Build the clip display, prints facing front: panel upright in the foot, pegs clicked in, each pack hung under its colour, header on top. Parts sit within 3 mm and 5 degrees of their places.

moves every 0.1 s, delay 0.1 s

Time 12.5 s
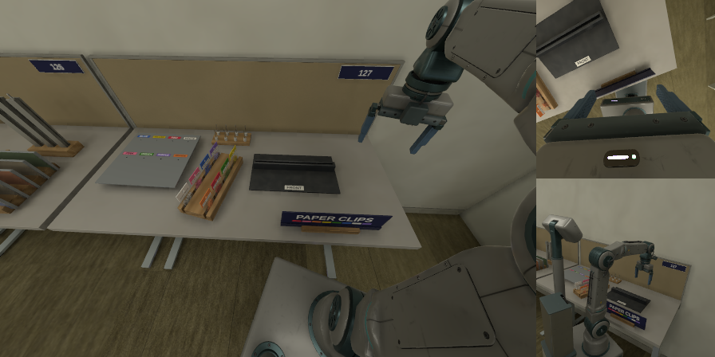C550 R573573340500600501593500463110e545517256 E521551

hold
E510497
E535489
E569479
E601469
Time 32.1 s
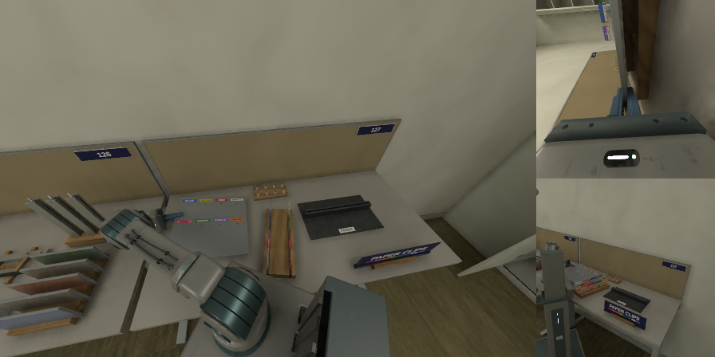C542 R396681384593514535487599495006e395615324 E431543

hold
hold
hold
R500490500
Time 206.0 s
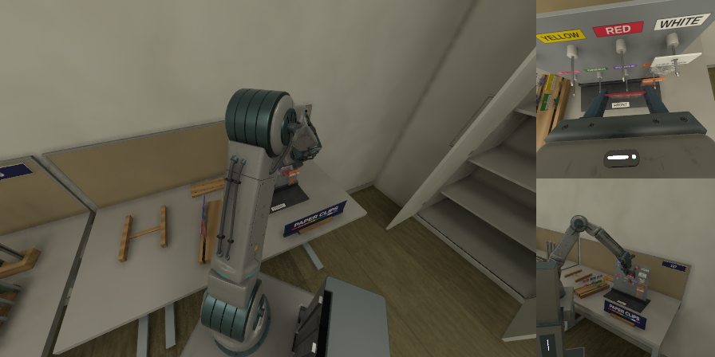C542 R521629415477582553592500539064e495532322 E431543

R499494503
R498492505
R497492507500500499500
R496494509
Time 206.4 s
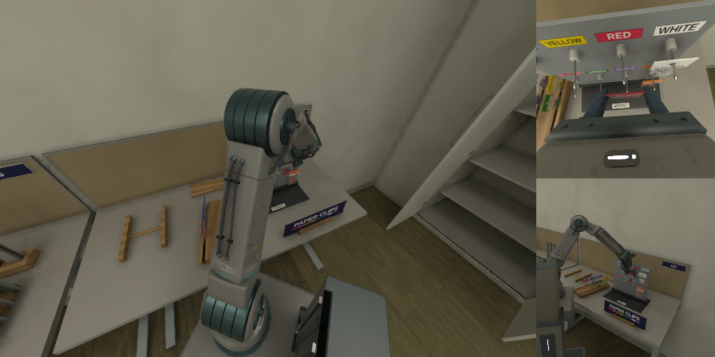C542 R521627416477582553592500539064e494531322 E431543

R495497510
R495499510
R496499510
R495500510
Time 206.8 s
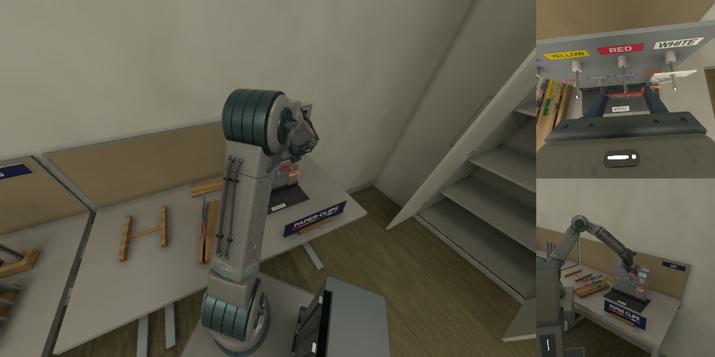C542 R519625420478582553592500539064e493532323 E431543

R494500511
R495501510
R497501507
hold
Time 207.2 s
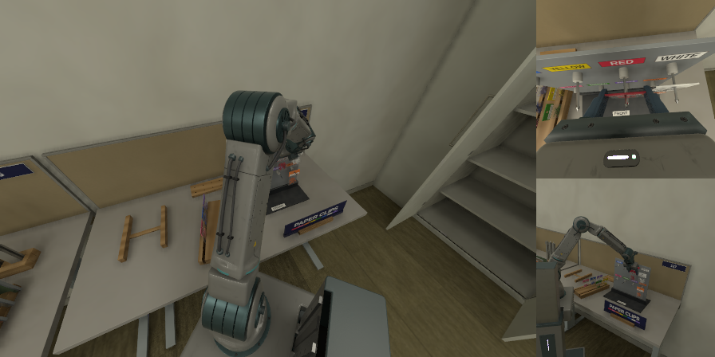C542 R517625424478582553592500539064e493534326 E431543

R500500501
hold
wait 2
R500500500500500500505
hold
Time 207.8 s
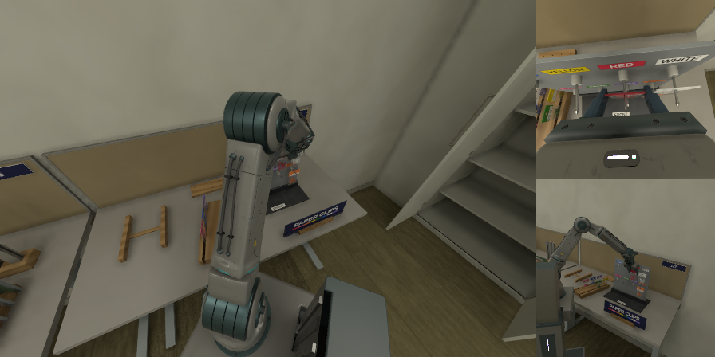C542 R517625425478582553592500539064e493534327 E431543

hold
hold
hold
hold
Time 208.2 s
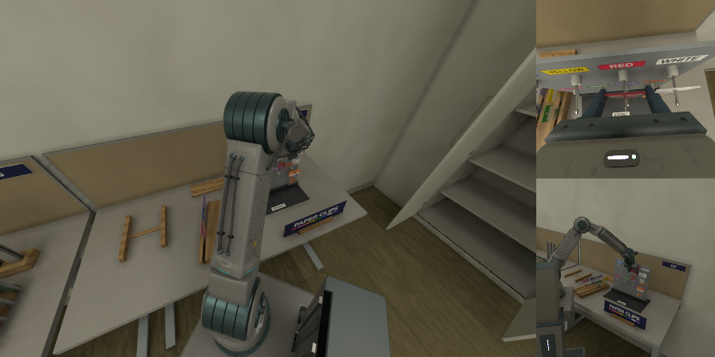C542 R517625425478582553592500539069e493534327 E431543

R502490493
R505480487
R507474483
R506477482500498500500
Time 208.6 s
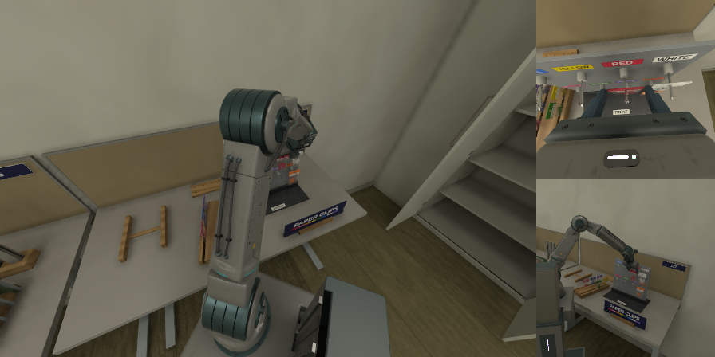C542 R518621423478582553592500539069e492532323 E431543

R499485480500494500500
R490494474500489500500
R478502465499485499500
R470508458499482499500
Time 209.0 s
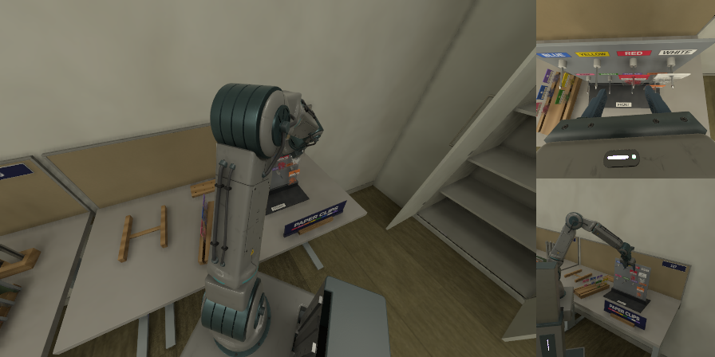C542 R516615412473582550587499549069e491528316 E431543

R464513456499481499500
R462517458498482499500
R459520463498482498500
R457523467498481498500
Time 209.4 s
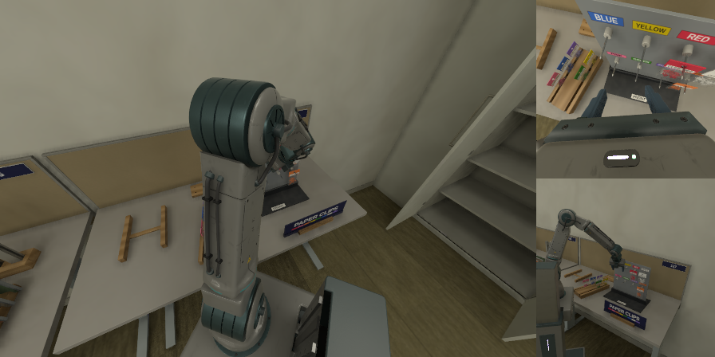C542 R500621395462584540571499570069e488524306 E431543

R455526471497481499500
R454527475497481499500
R453528480497482499500
R453529482498482500500
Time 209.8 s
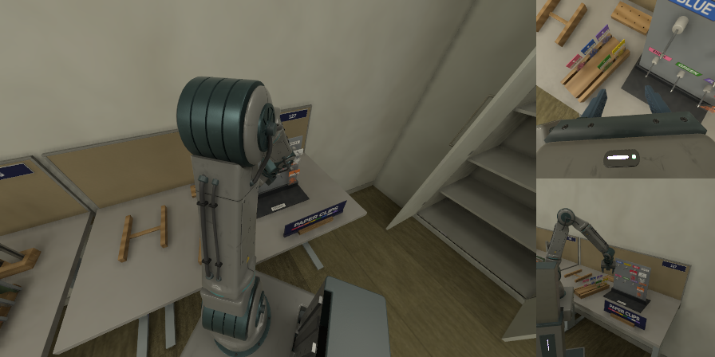C542 R481632383455586526549500587069e486524305 E431543

R453530483498481501500
R454530484499482501500
R453529484500482502500
R453528482500482502500
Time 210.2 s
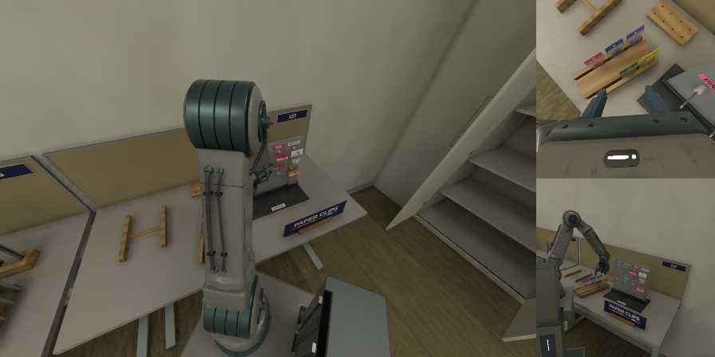C542 R461645376450586511525502597069e483526313 E431543

R455528479501482503500
R456528477501483503500e497513525
R460527476501484503500
R465525478502485503500
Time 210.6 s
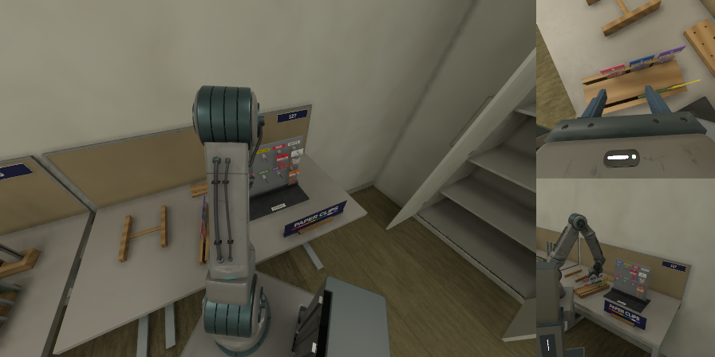C542 R444655369446584500502502600069e481531323 E431543

R474521484502488502500
R483515490501491501500
R492508495
hold
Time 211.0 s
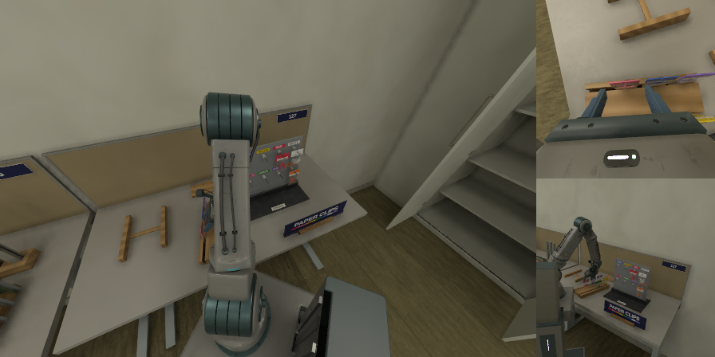C542 R432664362444583491483499599069e480536332 E431543

hold
hold
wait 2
R497504499
R493509498500500499500
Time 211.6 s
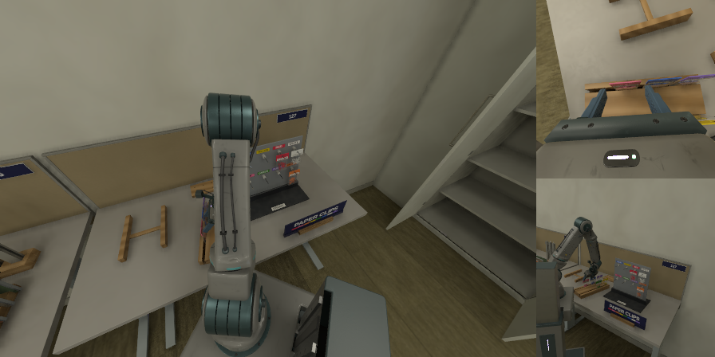C542 R432665361444582491482499598069e480537333 E431543

R490514498
R490515498
R491515498
R492513499
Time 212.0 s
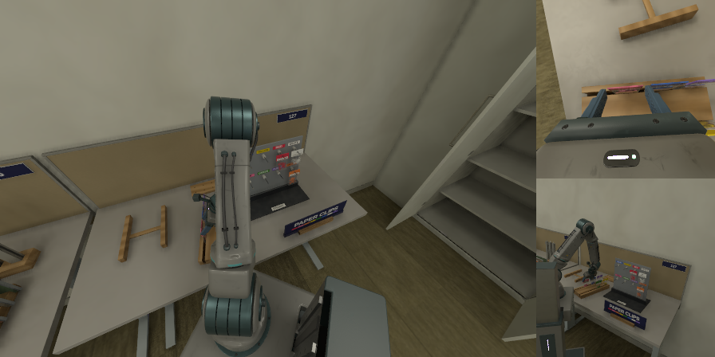C542 R428670361445583490482500598069e479540338 E431543

R494509499
R496505499
R498502499
R499501500
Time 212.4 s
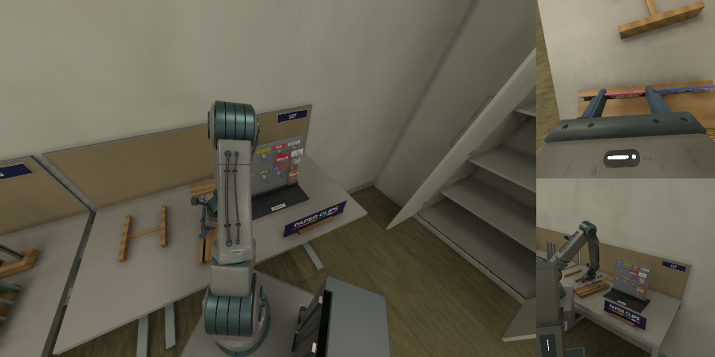C542 R425674360445583490482500598069e479544342 E431543

hold
hold
R500500500500500500497
hold
R500500500500500500497
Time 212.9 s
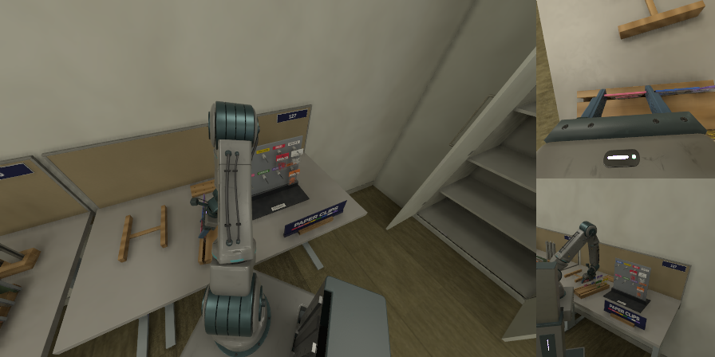C542 R425674360445583491482500598066e479544342 E431543

hold
hold
R500500500500500500497
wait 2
R500488500
R500477500
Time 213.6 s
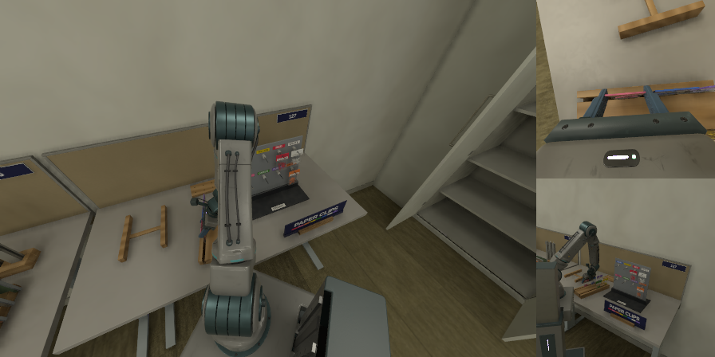C542 R425674360445583491482500598064e479544342 E431543

R500474500500502499500
R501477500500505497500
R503480502501508492500
R506481503502511488500
